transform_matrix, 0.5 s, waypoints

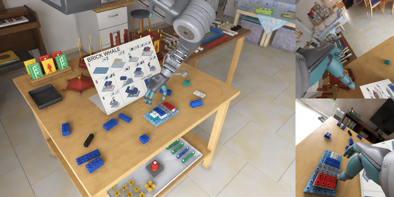R 199 -332 74, 0 0 -100, -98 18 0, 70, tips 15 7 124, 24 90 126, 6 92 125, -10 40 66. L 457 -51 379, 0 0 -100, -100 0 0, 96, tips 15 12 123, 21 -106 124, 4 -106 125, -13 -107 122. Base. Camera -375 -932 747, 51 59 -62, 76 -65 0
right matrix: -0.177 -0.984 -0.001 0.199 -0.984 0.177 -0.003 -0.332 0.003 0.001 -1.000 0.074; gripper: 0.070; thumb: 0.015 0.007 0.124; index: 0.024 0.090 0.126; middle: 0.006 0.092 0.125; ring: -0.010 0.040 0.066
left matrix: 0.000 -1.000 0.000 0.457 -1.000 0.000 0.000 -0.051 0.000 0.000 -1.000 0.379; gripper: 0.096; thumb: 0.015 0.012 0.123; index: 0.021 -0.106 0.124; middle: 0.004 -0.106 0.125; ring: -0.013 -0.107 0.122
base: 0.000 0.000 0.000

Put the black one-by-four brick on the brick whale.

right matrix: -0.662 -0.749 -0.004 0.157 -0.749 0.662 -0.006 -0.308 0.007 -0.001 -1.000 0.069; gripper: 0.036; thumb: 0.015 0.021 0.124; index: 0.024 0.073 0.126; middle: 0.006 0.075 0.126
